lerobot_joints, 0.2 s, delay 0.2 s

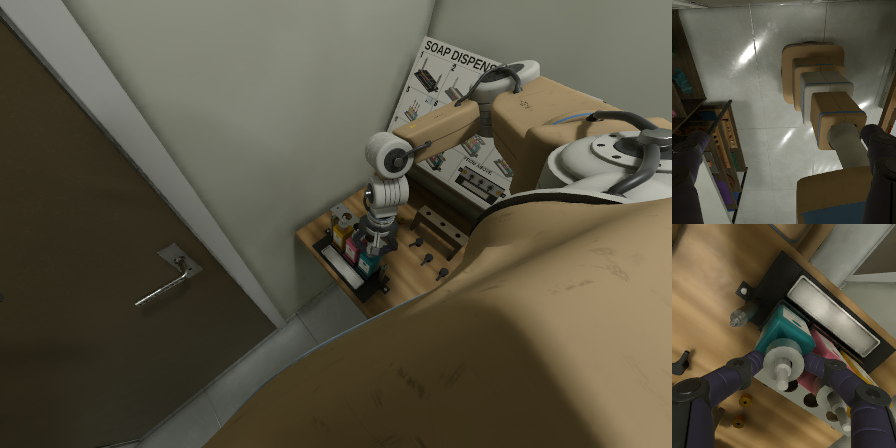R joints 72 57 -105 121 -69 -24 116, 254 -334 994, -1 0 -100, 81 58 -1, 30, tips 0 -24 145, 0 23 146. L joints 143 20 -122 96 -84 57 -119, 332 230 1364, -18 0 -98, 0 -100 0, 126, tips 0 75 146, 0 -74 147. Torso joints 724. Base. Head -40 55. Camera 70 -48 1582, 44 -37 -82, -64 -77 0
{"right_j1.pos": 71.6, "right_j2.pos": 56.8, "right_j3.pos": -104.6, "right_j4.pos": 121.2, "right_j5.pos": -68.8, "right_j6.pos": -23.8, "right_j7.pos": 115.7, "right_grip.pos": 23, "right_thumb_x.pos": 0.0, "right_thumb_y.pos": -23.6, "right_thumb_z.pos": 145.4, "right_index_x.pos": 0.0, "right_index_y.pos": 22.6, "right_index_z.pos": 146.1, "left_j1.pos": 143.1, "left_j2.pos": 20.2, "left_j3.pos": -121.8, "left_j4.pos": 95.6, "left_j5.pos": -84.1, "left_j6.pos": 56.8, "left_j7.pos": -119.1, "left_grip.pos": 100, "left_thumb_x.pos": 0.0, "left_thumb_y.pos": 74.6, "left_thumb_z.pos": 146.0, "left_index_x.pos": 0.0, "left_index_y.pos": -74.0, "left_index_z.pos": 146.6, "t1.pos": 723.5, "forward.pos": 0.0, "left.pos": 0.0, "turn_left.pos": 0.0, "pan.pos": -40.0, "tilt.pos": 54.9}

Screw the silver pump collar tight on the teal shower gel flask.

{"right_j1.pos": 74.3, "right_j2.pos": 56.8, "right_j3.pos": -108.6, "right_j4.pos": 121.7, "right_j5.pos": -66.3, "right_j6.pos": -23.6, "right_j7.pos": 61.5, "right_grip.pos": 27, "right_thumb_x.pos": 0.0, "right_thumb_y.pos": -25.9, "right_thumb_z.pos": 145.3, "right_index_x.pos": 0.0, "right_index_y.pos": 24.8, "right_index_z.pos": 146.0, "left_j1.pos": 143.0, "left_j2.pos": 20.2, "left_j3.pos": -121.8, "left_j4.pos": 95.6, "left_j5.pos": -84.1, "left_j6.pos": 56.8, "left_j7.pos": -119.0, "left_grip.pos": 100, "left_thumb_x.pos": 0.0, "left_thumb_y.pos": 74.6, "left_thumb_z.pos": 146.0, "left_index_x.pos": 0.0, "left_index_y.pos": -74.0, "left_index_z.pos": 146.6, "t1.pos": 723.6, "forward.pos": 0.0, "left.pos": 0.0, "turn_left.pos": 0.0, "pan.pos": -39.9, "tilt.pos": 54.9}
